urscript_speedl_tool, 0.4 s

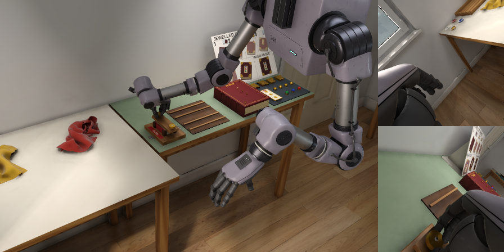R -101 963 1551, 3 100 4, 59 -5 81, 15, tips 11 31 123, 22 66 126, 5 57 123, -12 43 56, -28 40 51. L 153 767 831, 0 100 0, 94 0 34, 96, tips 15 12 123, 26 -105 124, 5 -106 125, -16 -106 122, -40 -102 103. Base. Camera 1039, 2 55 83, 100 -4 0

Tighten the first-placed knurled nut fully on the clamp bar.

speedl(in_tool([-0.001, 0.001, -0.004, 0.13, 0.00, 0.00]), a=5) # right
rq_move(199) # right
set_thumb([0.001, -0.010, 0.000]) # right
set_index([0.000, 0.009, 0.000]) # right
set_middle([0.000, 0.011, 0.001]) # right
set_ring([0.000, 0.000, 0.000]) # right
set_little([0.000, 0.000, 0.000]) # right
speedl(in_tool([0.000, 0.000, 0.000, 0.00, 0.00, 0.00]), a=5) # left
rq_move(0) # left
set_thumb([0.000, 0.000, 0.000]) # left
set_index([0.000, 0.000, 0.000]) # left
set_middle([0.000, 0.000, 0.000]) # left
set_ring([0.000, 0.000, 0.000]) # left
set_little([0.000, 0.000, 0.000]) # left
set_base([0.000, 0.000, 0.000])
